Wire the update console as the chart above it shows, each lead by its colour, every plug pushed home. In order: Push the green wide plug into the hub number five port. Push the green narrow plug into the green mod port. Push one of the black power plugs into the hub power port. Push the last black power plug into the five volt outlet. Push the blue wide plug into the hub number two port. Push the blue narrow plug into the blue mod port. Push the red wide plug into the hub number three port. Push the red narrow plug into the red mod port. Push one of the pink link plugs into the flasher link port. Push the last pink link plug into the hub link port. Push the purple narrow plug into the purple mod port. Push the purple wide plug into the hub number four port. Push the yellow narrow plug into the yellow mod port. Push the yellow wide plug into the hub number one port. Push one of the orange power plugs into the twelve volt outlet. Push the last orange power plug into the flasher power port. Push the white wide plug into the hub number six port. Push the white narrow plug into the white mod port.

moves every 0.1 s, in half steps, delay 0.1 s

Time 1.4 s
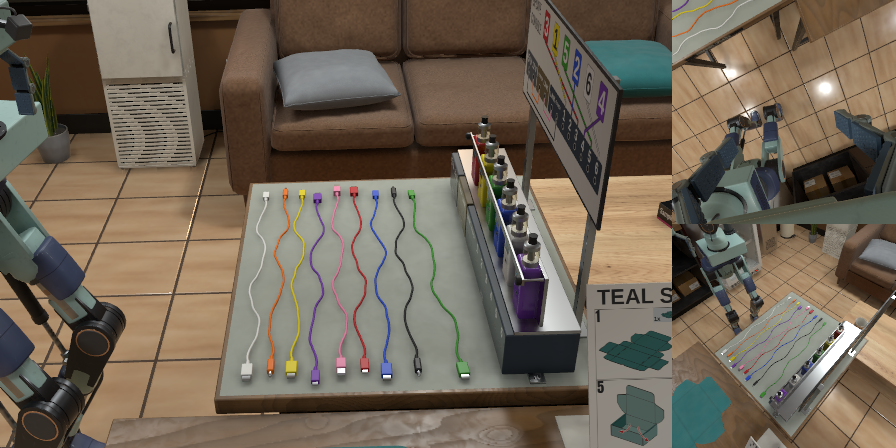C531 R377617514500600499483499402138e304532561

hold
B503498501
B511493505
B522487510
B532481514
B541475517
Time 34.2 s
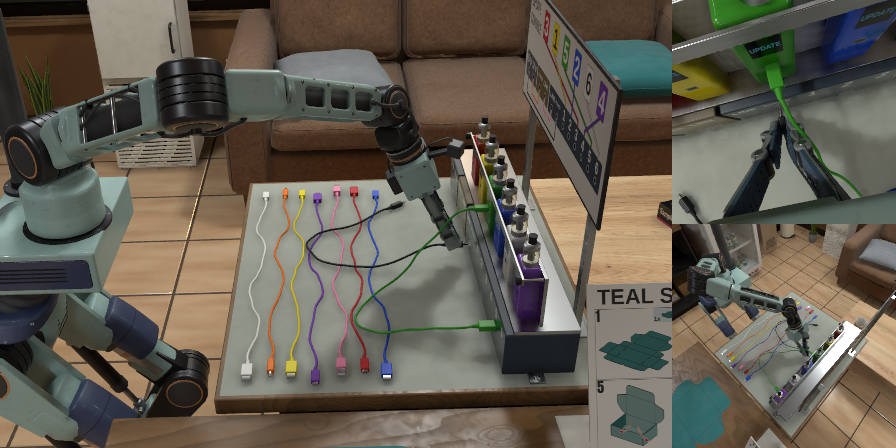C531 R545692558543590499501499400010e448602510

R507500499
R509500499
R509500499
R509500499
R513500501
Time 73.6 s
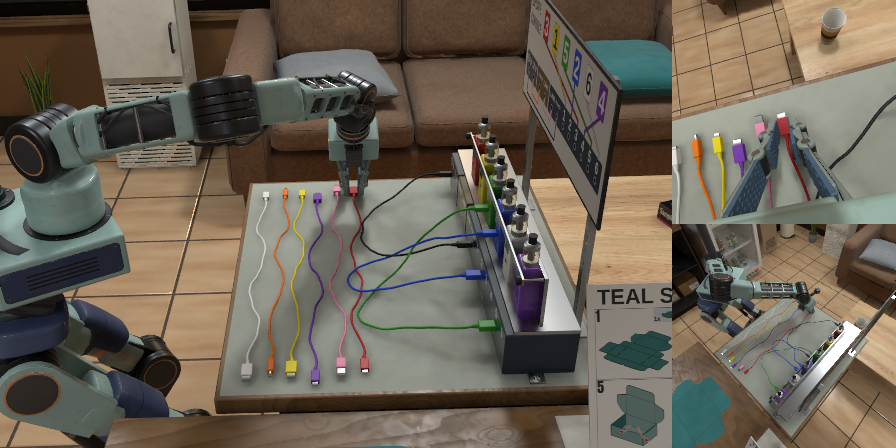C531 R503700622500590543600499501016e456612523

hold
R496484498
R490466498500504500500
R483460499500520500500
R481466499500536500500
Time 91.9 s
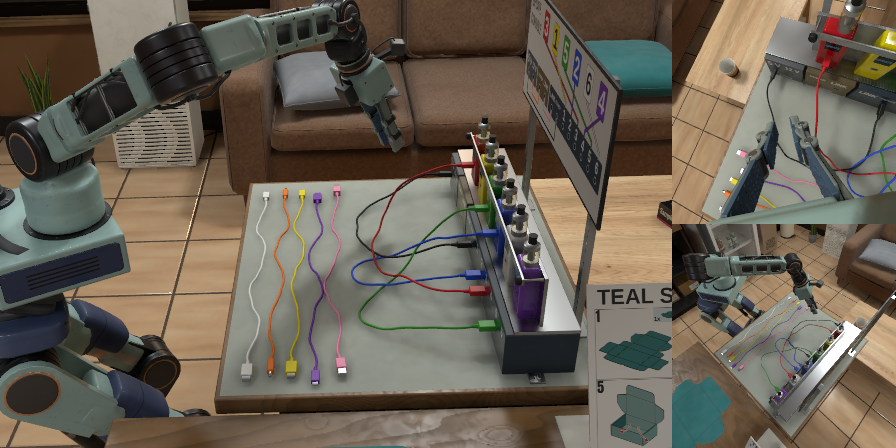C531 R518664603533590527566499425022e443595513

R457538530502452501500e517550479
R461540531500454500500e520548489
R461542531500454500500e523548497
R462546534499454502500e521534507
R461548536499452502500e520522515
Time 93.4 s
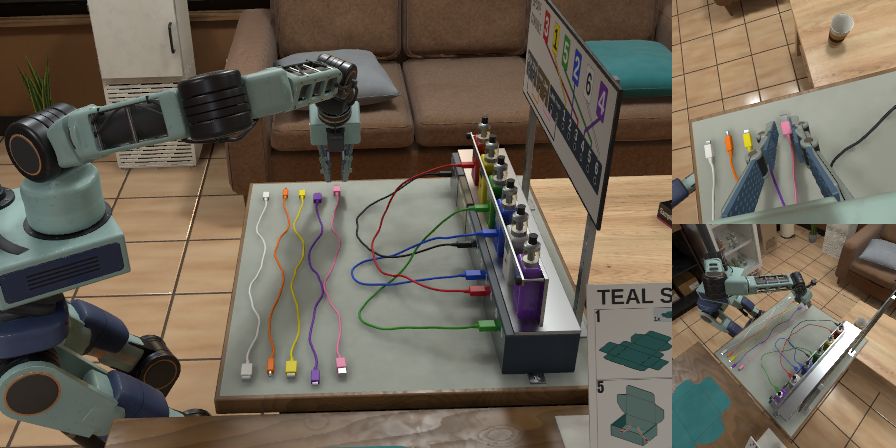C531 R494692623500591542600499502022e453609519

R502516496500502500500
R501532492500504500500
R500536494
R501526498e501498503
R500520500e500490506
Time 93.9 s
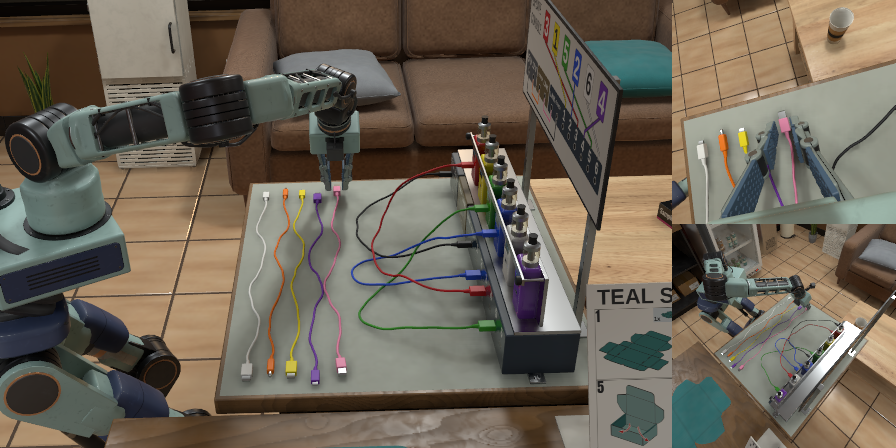C531 R495698622501591542600499500022e454610519

R500514500e500490506
Re498492504
R500504500
hold
R500504500500500500490
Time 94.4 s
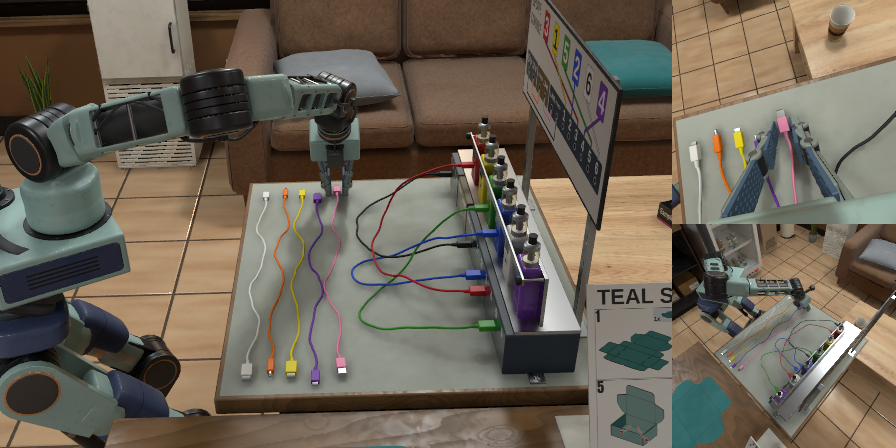C531 R495700622501591542600499500022e454609520

R500504500500500500490
R500504500500500500480
hold
hold
hold
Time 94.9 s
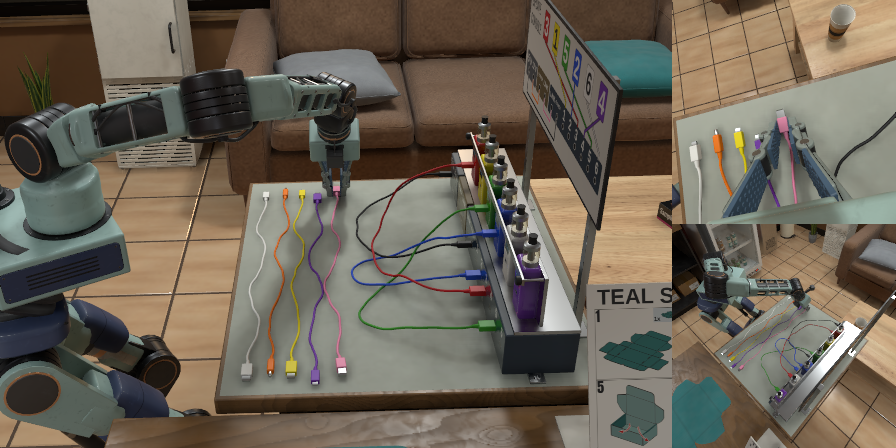C531 R494700622500591543600499500014e454609520

hold
hold
R510486498
R515468495500504500500
R512466496500518500500
R504474500500534500500
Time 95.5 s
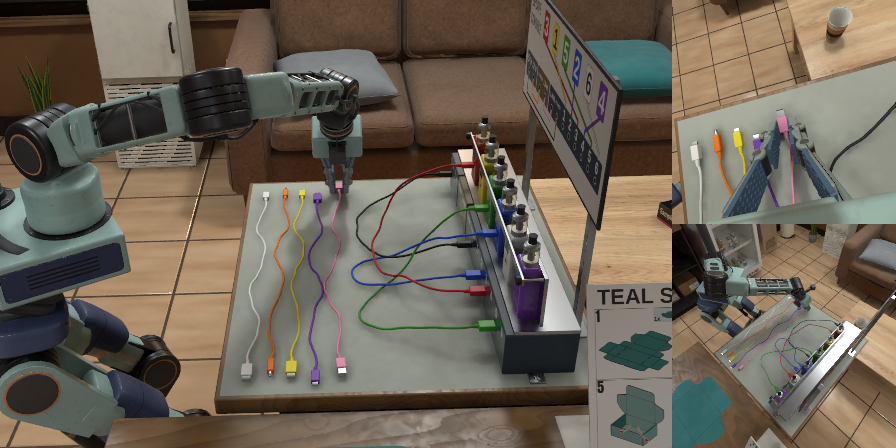C531 R497696622502590543600499497014e452606520

R500480500500544500500
R500478500500546500500
R500478500500548500500
R502478501500548500500
R501476503500550500500
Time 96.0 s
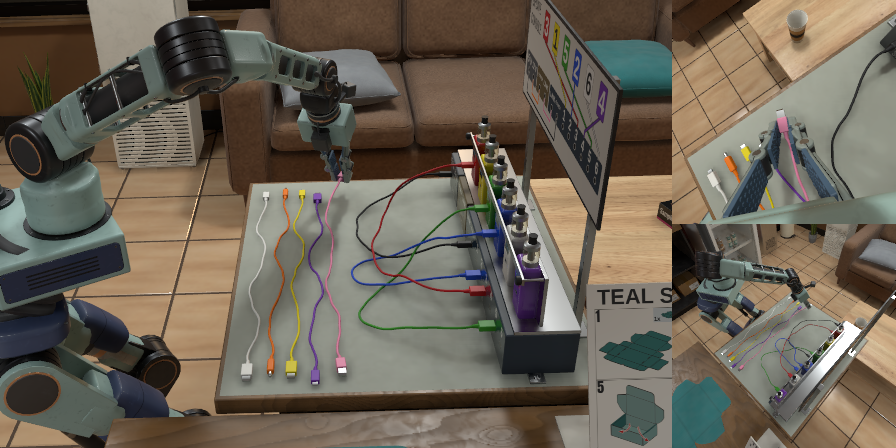C531 R497690621519590539590499457014e444586527

R501476503500550500500
R504476502500550500500
R505478498499548502500
R506478496499548502500
R508478497500548500500
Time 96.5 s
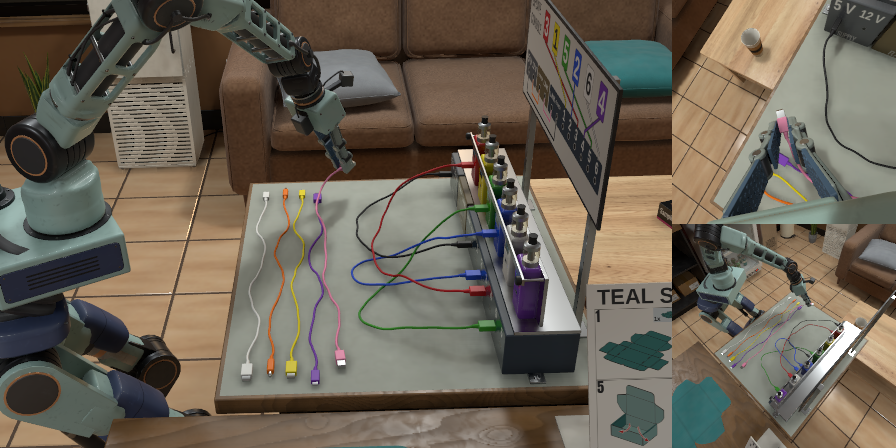C531 R498684621534590526561500421014e434570544

R509476493500548500500e481480540
R512476488498550499500e496494520
R516478483500550500500e504502510
R519480475500548500500e507504505
R526484448500540500500e504504484
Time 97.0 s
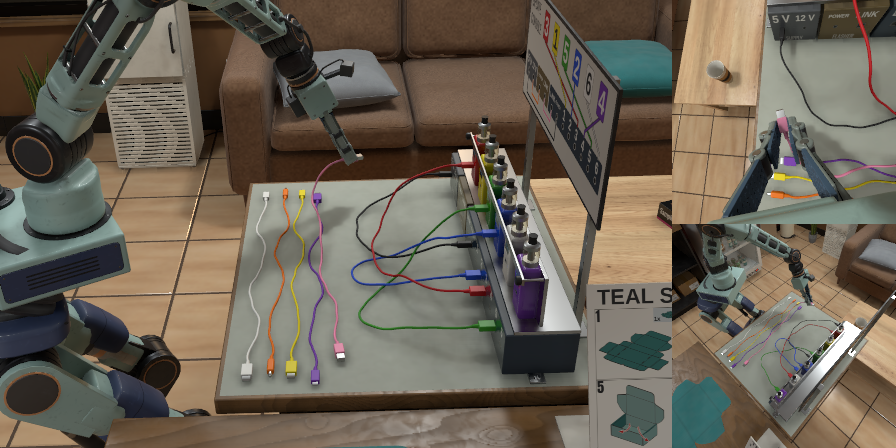C531 R501677618542590509520500402014e432568550

R532488422500532500500
R538494399500518500500
R537502390
R538506384
R539508384
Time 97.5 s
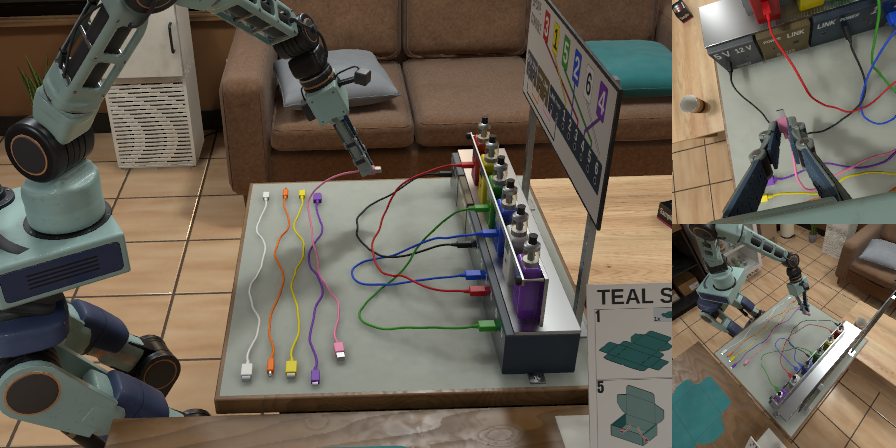C531 R510676594543590501501500400014e429568537

R547512392
R560518402498502499500
R578530442e541546474
R592542482e566562497
R588546523e573562522
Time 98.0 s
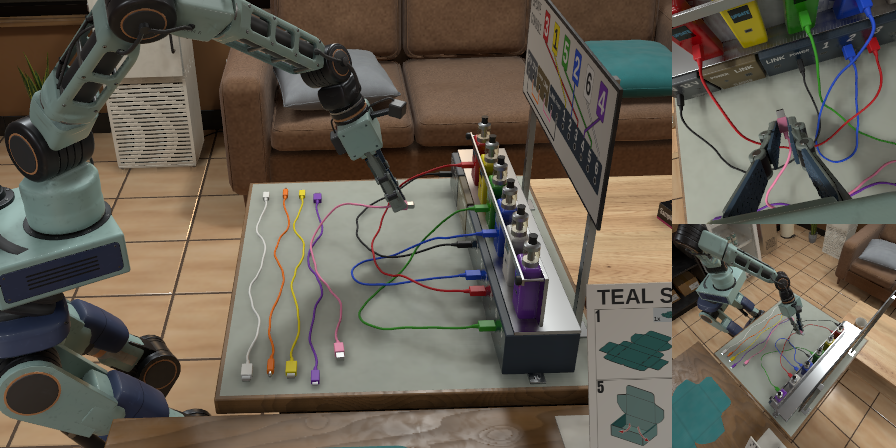C531 R527681571542591500501500400014e437579526

R575542549e569558537
R558534559e557552539
R540526554e544548525
R526514541e531536515
R516510528e518522514
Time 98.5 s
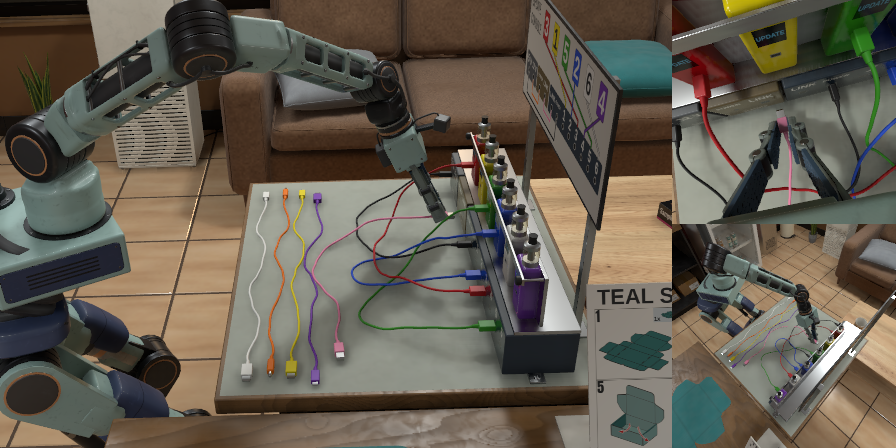C531 R543691582543590499501499400014e451593533

R508504516
hold
R499500502
hold
hold
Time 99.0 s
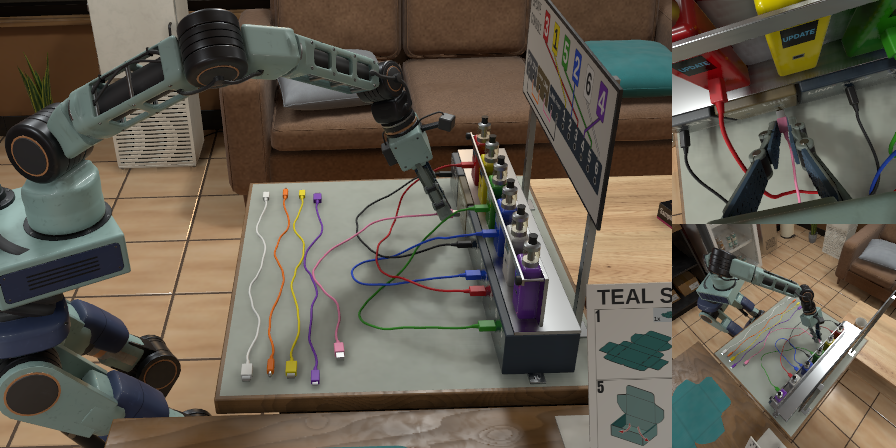C531 R545692585543590500501499400014e452594535

R502500501
R506500502502500501500
R508500501
R509500499
R513500501
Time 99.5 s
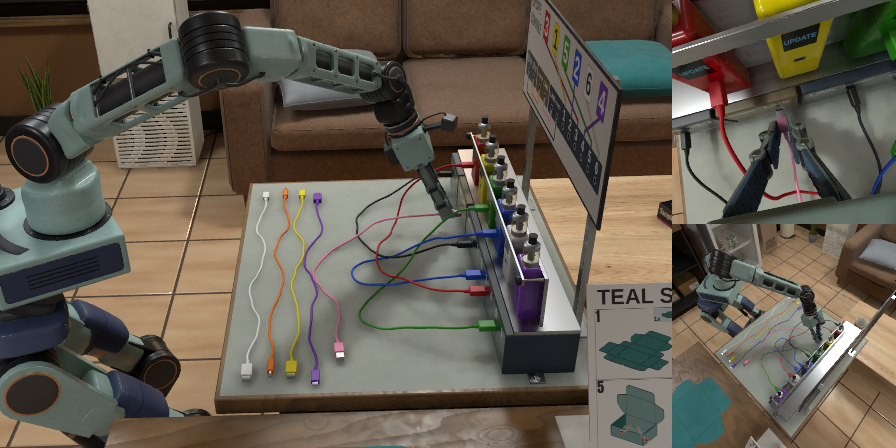C531 R546692585543590500501500400014e453595535

R517500501
R522500500
R526500500
R523500501
R523500501
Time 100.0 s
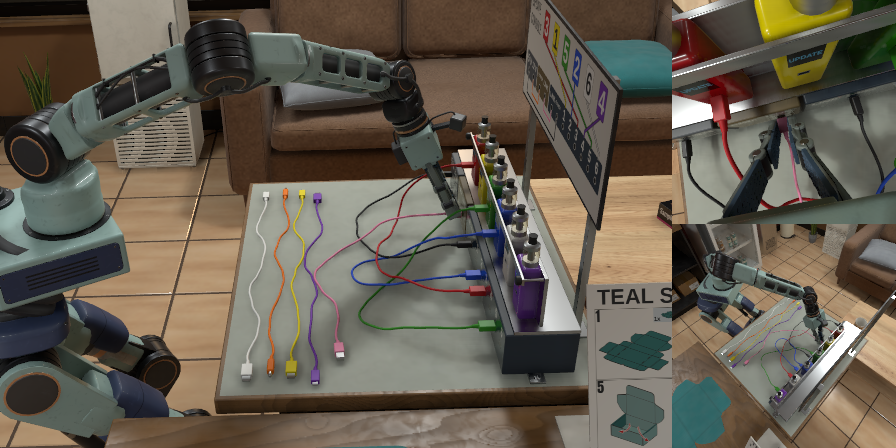C531 R550692585542591500501500400014e455599536

R517500501
hold
hold
R506500500
R500500500500500496510
R498500499499500497508
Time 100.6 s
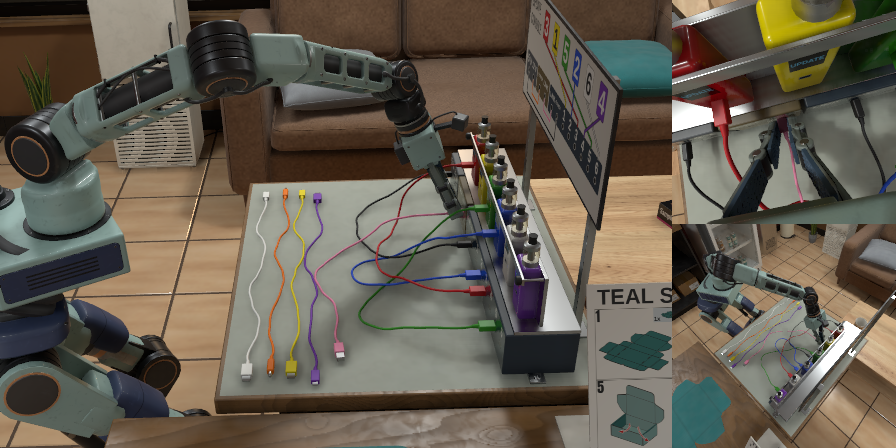C531 R550692585542591500501500400014e455598536

R500500500501500498500
hold
R498498499
R492482499
R486462498
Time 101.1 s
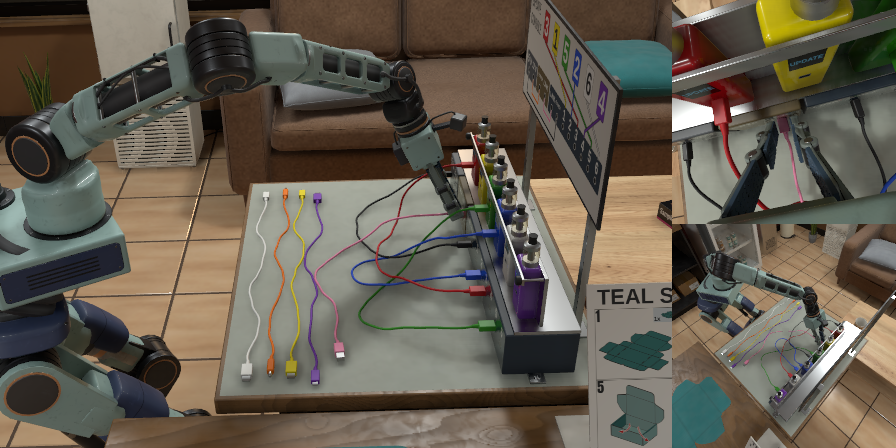C531 R549690585543590500501500400022e454597535

R476438496500506500500
R462424493500514500500
R439424481500522500500
R420438464499530502500
R409462449499538502500
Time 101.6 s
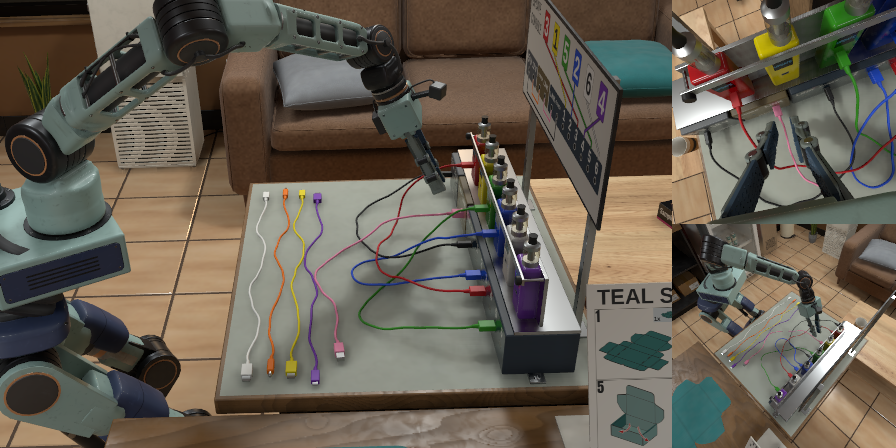C531 R536672581543590494485500401022e441581534

R407488437499542502500e431432504
R416508422499546502500e438446503
R429514410501546503500e451462499
R443518398501548503500
R455520395499548502500
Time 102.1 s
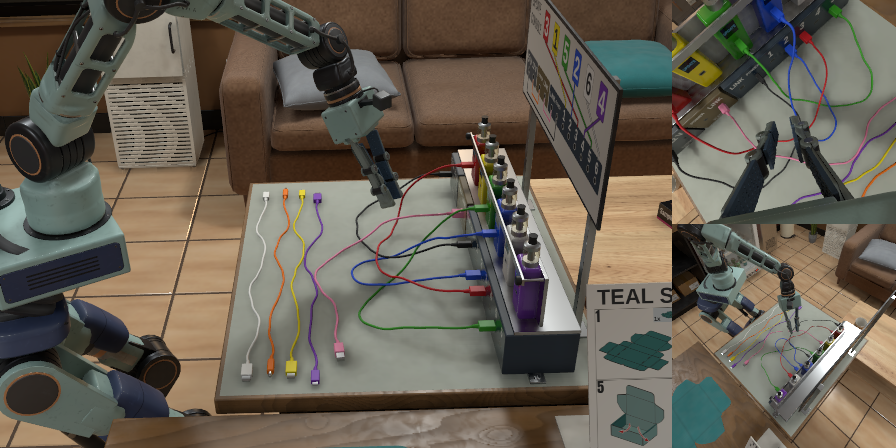C531 R515673560537590478447501415022e425567533

R462522393498548504500e488500478
R466522395499548502500e494508467
R463524391499548502500e495512461
R464524390499548502500e493516454
R464522390499546502500e494514458
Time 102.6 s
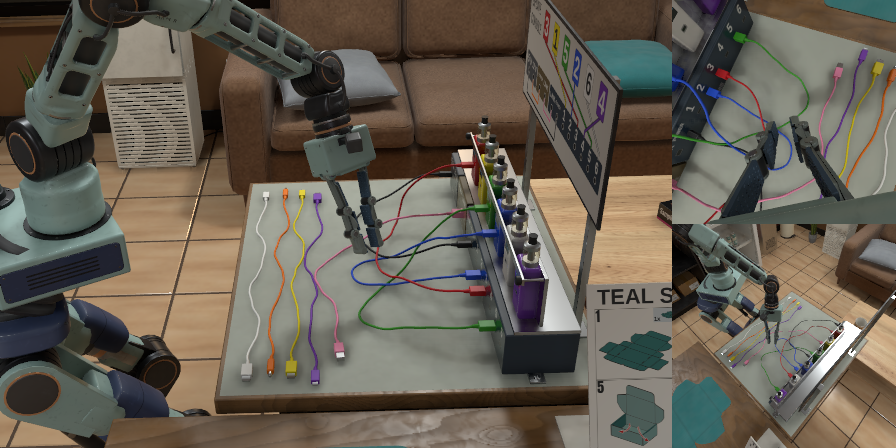C531 R505679530523590464415500447022e422568524

R466524395500542500500e492520451
R467528402500536500500e494522452
R469534407499532502500e498522458
R476534427498524499500e501528457
R482534445498518499500e500530459
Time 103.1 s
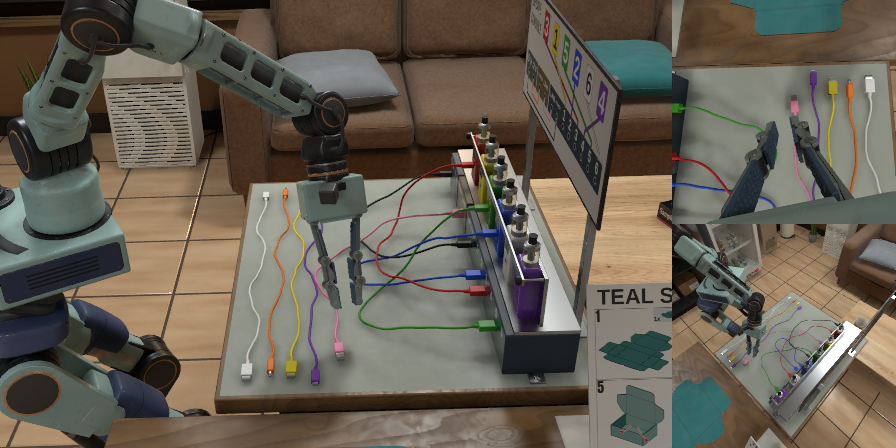C531 R497687505510591459403500477022e421574512

R485528459500512500500
R492520473500506500500
R496510488
hold
hold
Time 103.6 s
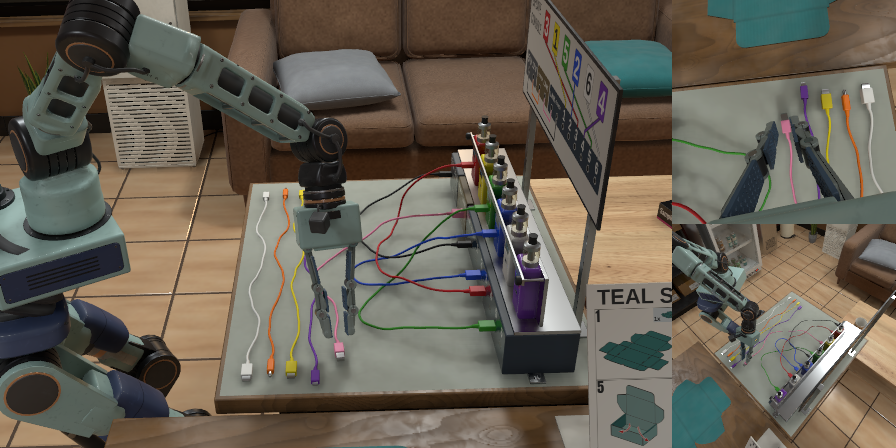C531 R494692499508591458402500482022e421577507

hold
R499516502499510502500e515520489
R500532504499516502500e526538478
R503536503500512500500e523534481
R500528500
R498520499
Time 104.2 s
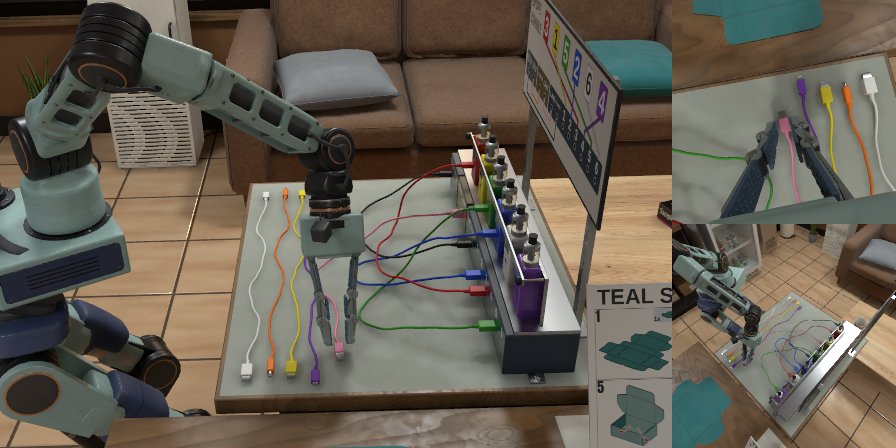C531 R495698499504591458400500491022e425584504

R500516500
hold
hold
R500506500500500500490
R500506500500500500490
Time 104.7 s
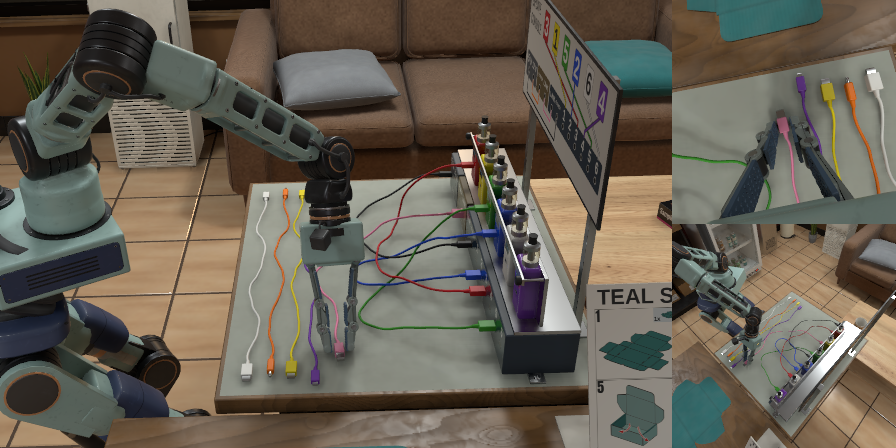C531 R494700499504590457400500491022e426584504

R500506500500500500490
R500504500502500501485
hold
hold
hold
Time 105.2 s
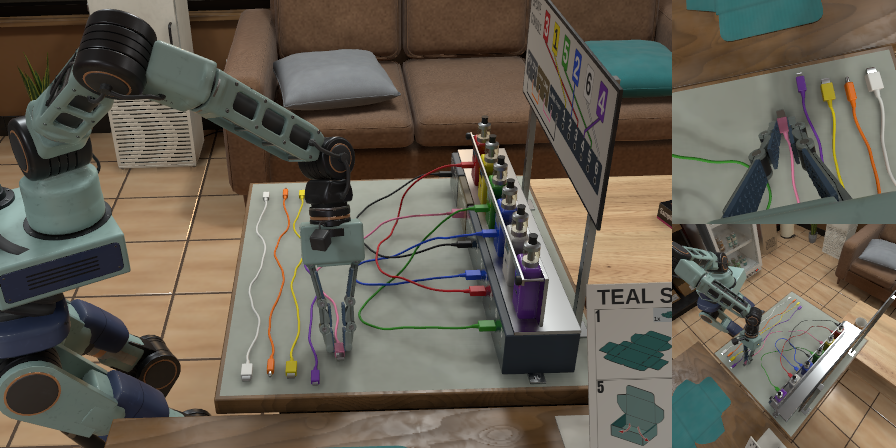C531 R494700499504590458400500491014e426585504

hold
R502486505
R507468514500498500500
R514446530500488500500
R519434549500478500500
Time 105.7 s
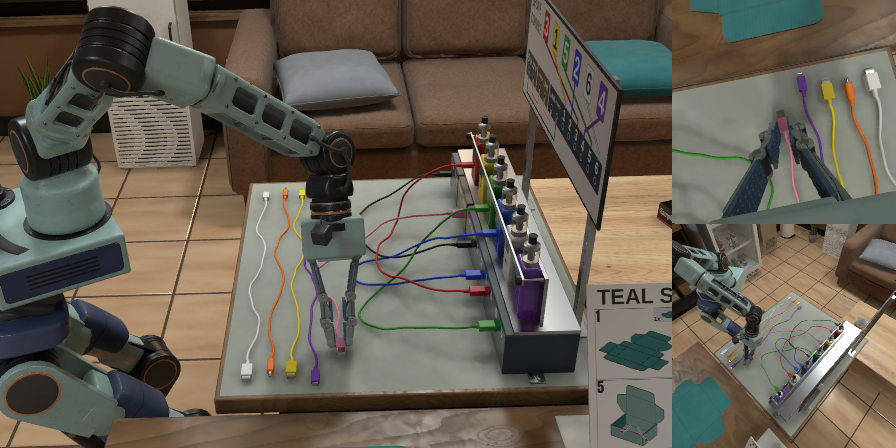C531 R496695501505590458401500489014e424581506

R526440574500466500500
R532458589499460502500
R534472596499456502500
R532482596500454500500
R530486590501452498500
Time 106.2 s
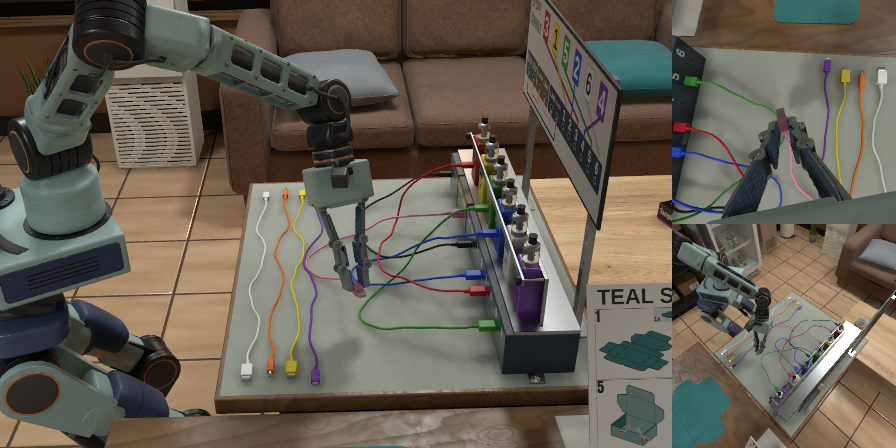C531 R503683523518590461410499456014e425576512

R530488588501452498500
R530488584500454500500
R531488582502454501500
R531488582502454501500
R531488582501452498500
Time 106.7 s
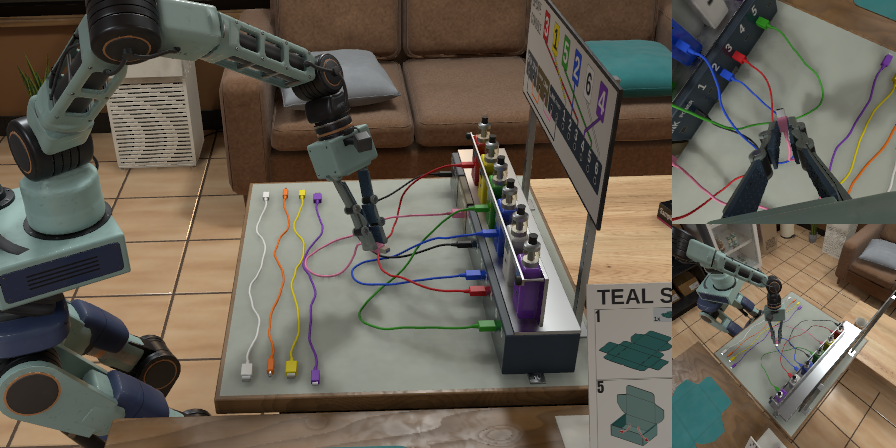C531 R511679546533590473438499422014e428578515

R539492579501454498500
R548498576500454500500
R566510566502454501500
R580520553503456499500
R586534533501460498500
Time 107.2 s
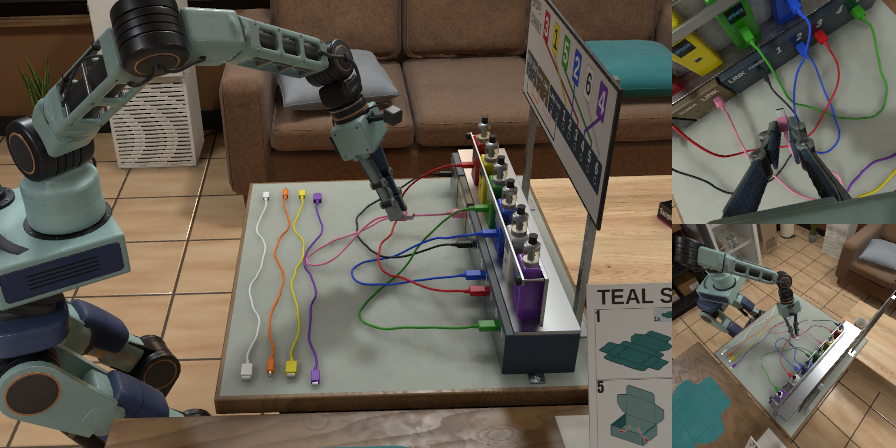C531 R525679566541591489477499403014e439587517

R578544515501468498500
R566544503501476498500
R550538499501484498500
R533530499
R520522498
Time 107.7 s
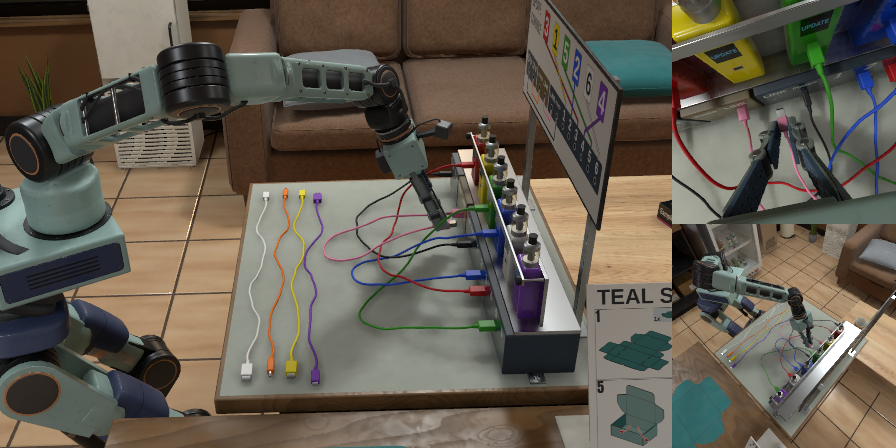C531 R543690570542591500501499400014e449602517

R510510498
hold
R500500500
hold
hold
R504498500
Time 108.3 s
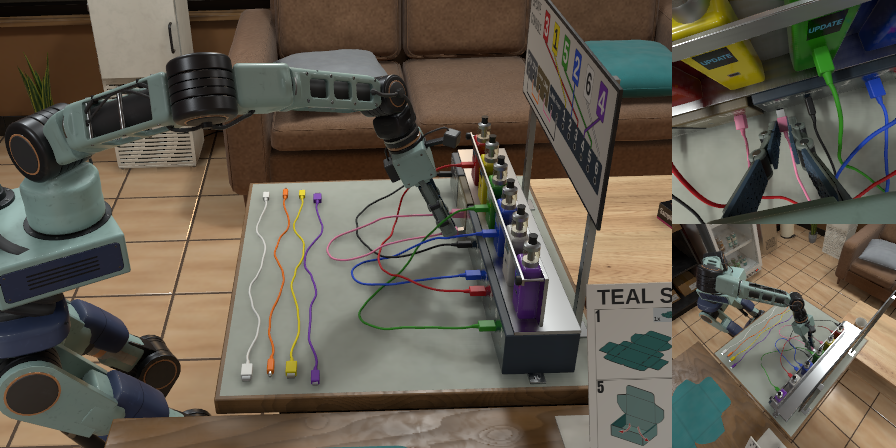C531 R545692570543590500500499400014e450603517

R506498500
R508500501
R509500499
R512500498
R515500500
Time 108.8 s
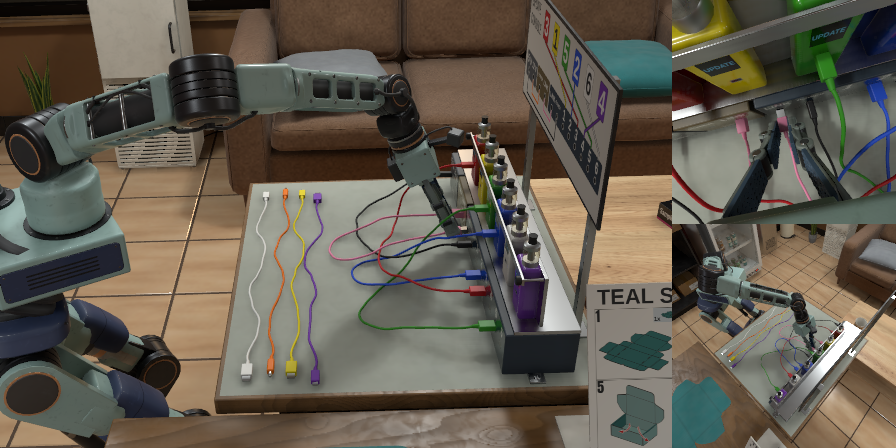C531 R547692570542591500500499400014e451604518

R524500499
R532498500
R530498500500500496500
R532498500
hold
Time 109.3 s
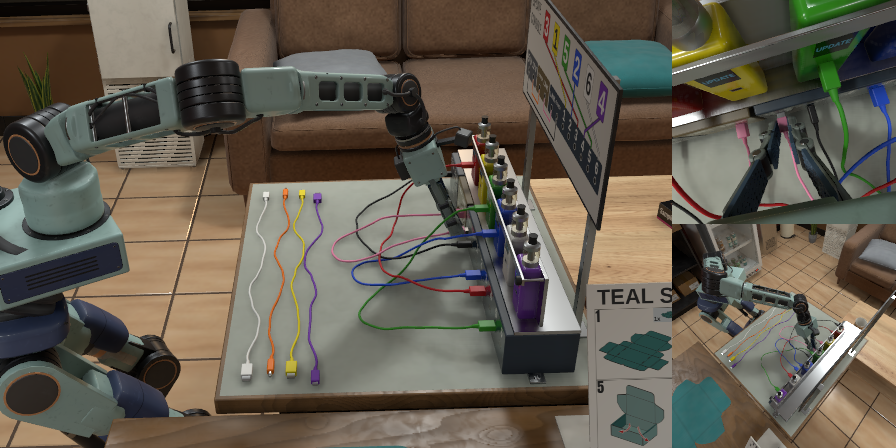C531 R549692570540592500500499400014e453606520

hold
hold
R509502499
R503502499500500494510
R500502500500500496508
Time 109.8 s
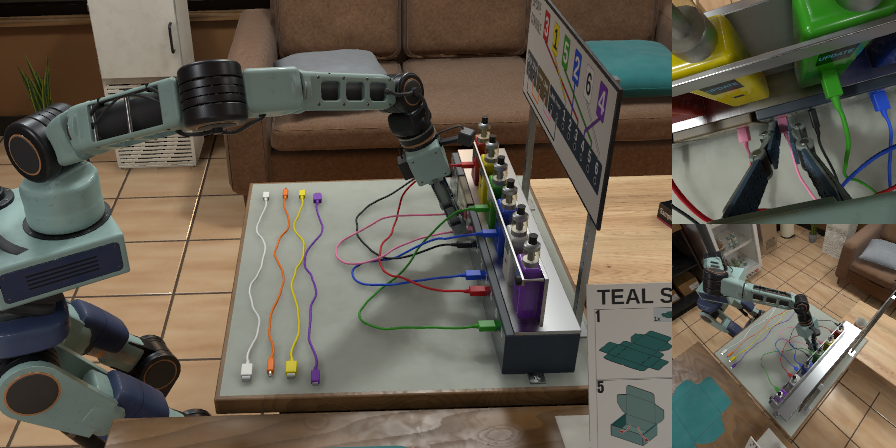C531 R550692570541591499500499400014e453606520

hold
hold
hold
hold
hold
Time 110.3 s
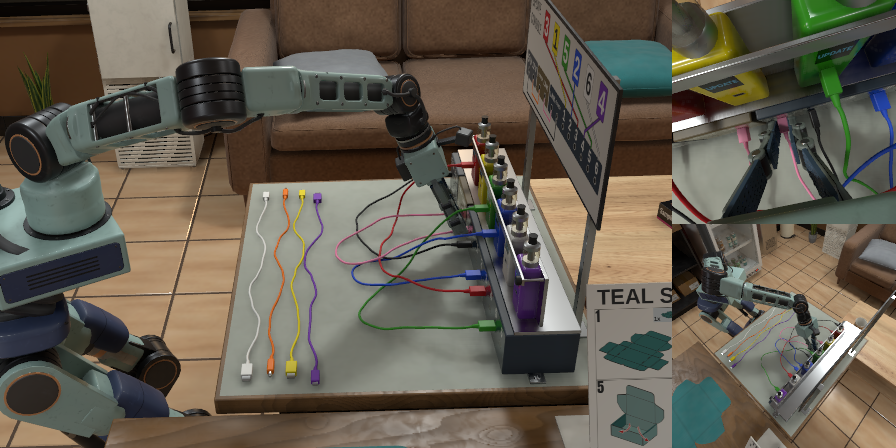C531 R550692570542591499500499400022e452605520

hold
R498496499
R494480500
R486460498
R471434497500508500500
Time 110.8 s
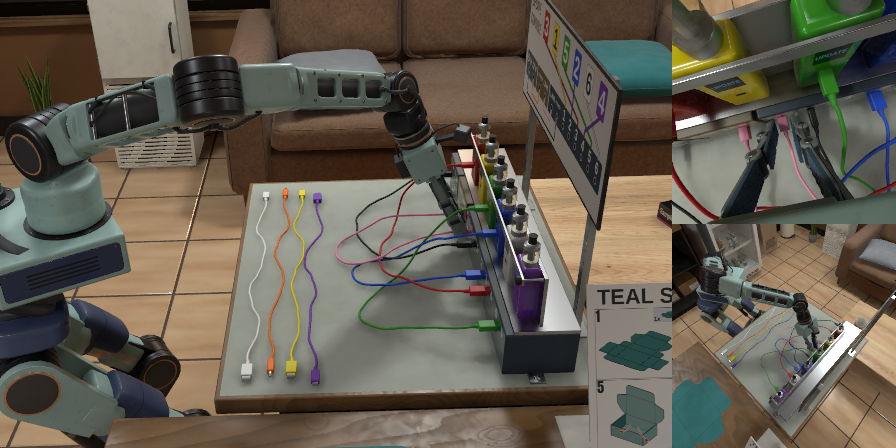C531 R548688570543590499500499400022e451603519

R456418490500516500497
R434422477500526500500
R412442461500536500500
R402468444500544500500
R403494431501548503500
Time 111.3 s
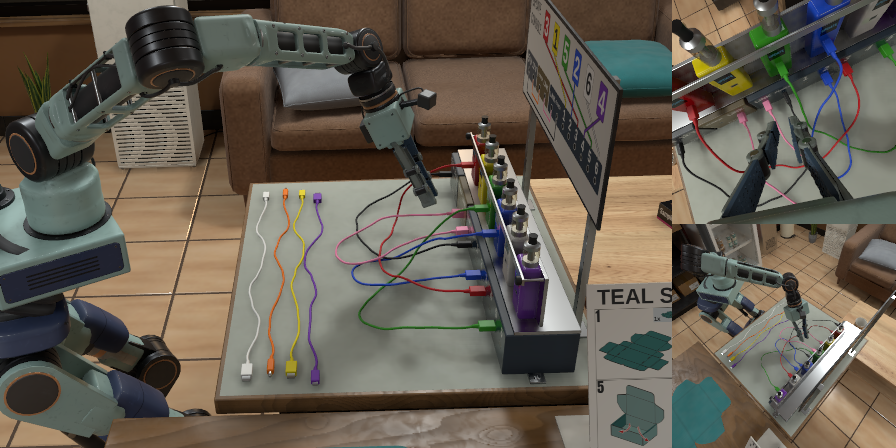C531 R529671562543590488473500404019e435583516

R416510420501550503500
R428514412501552503500
R440516406499552502500
R448520400499552502500
R454520403499550502500
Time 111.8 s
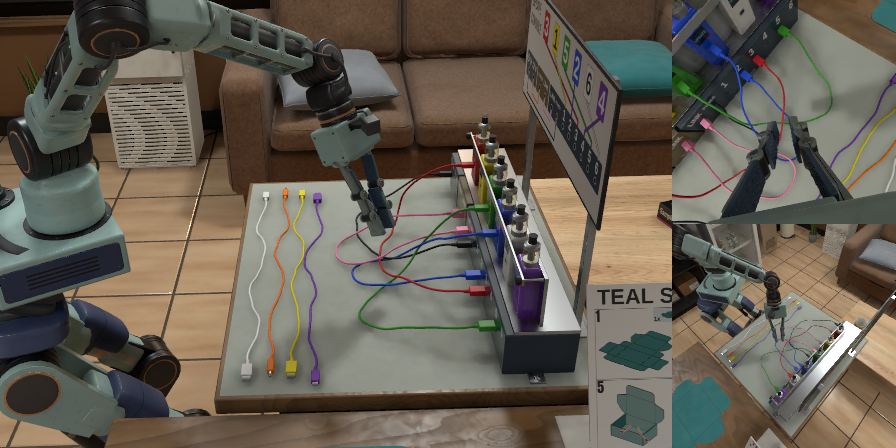C531 R511674538533590471433501426019e422574514

R453522400501550503500
R453520398501550503500
R455520399499550502500
R452522396497550501500
R449526394499548502500
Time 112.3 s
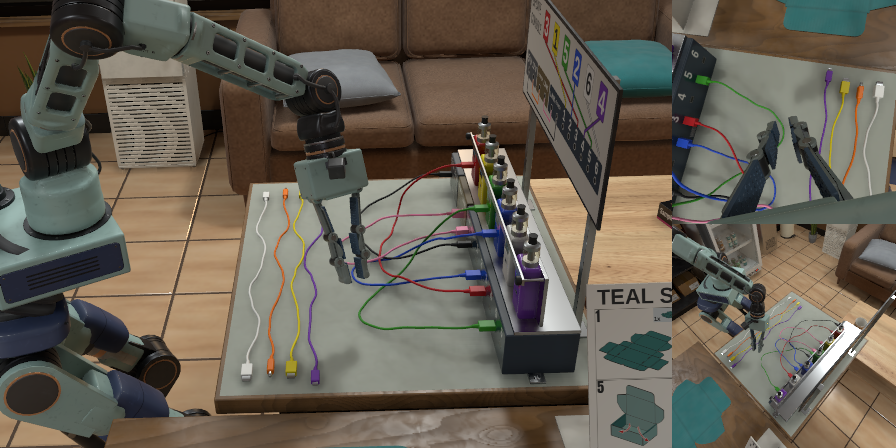C531 R498680510516590460407500464019e417573510

R452528398500544500500
R457532406500538500500
R465534423500530500500
R473536439499522502500
R481530457497514501500
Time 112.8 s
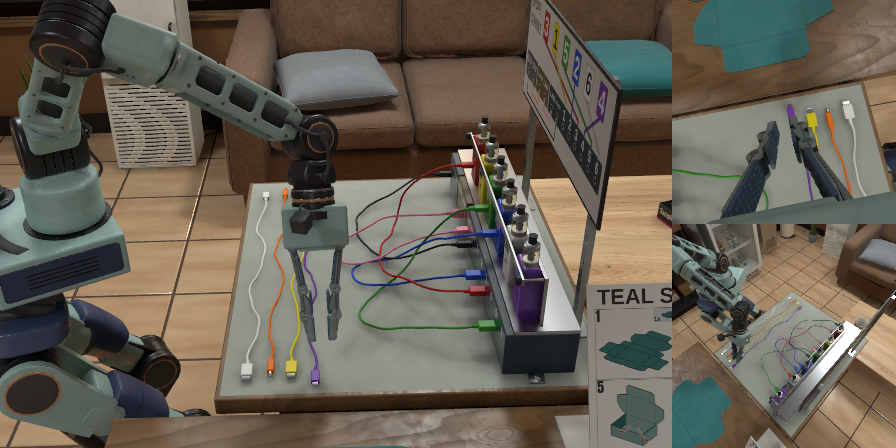C531 R487689487502591458400500496019e414577503

R487522473498506499500
R495512487
hold
R500498500
hold
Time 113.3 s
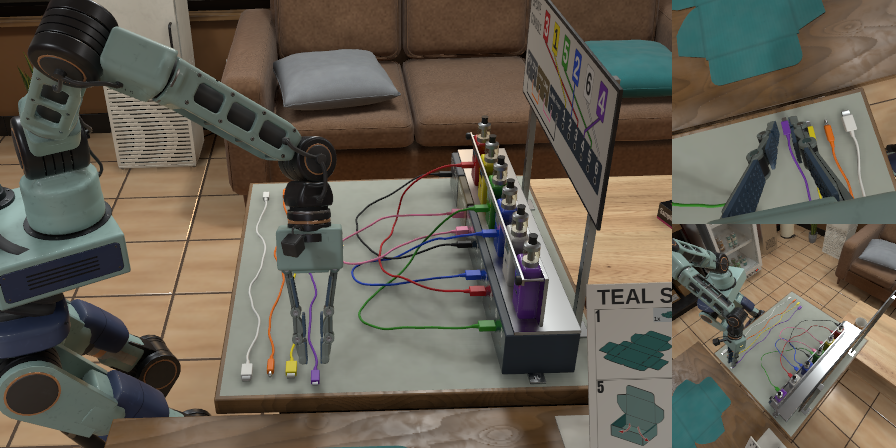C531 R485692484501590457400500498019e414579501

R500500500500502500500
hold
R501510503
R500524504
R500534504
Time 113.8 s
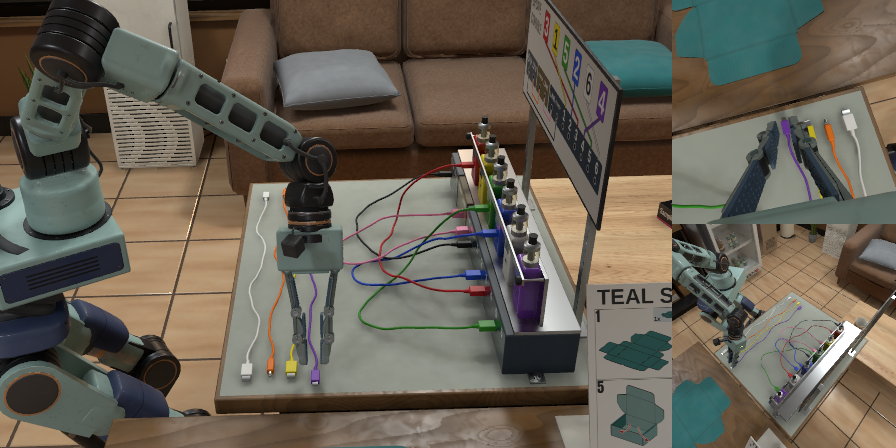C531 R485694484500590457400500499019e415580501

R500532504
R501524503
R500518500e504516486
R500512500e500514485
hold
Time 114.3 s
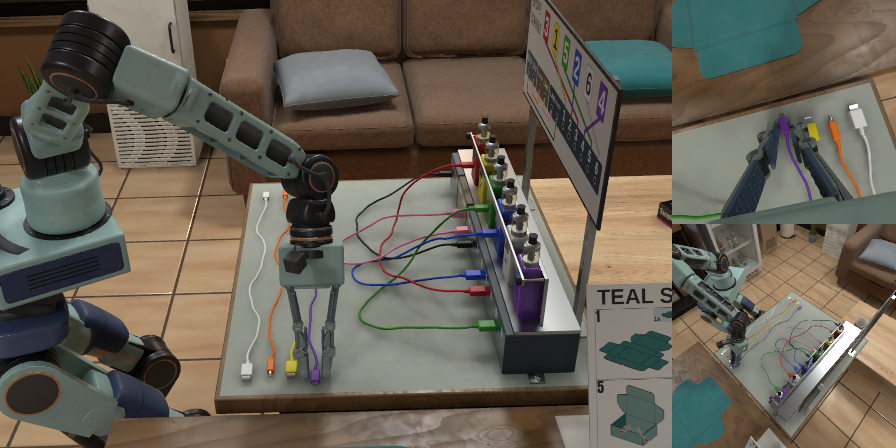C531 R486700485501590457400500499019e418584498

hold
R498506499500500500491
R498506499500500500491
R500506500502500501492
R500504500502500501494
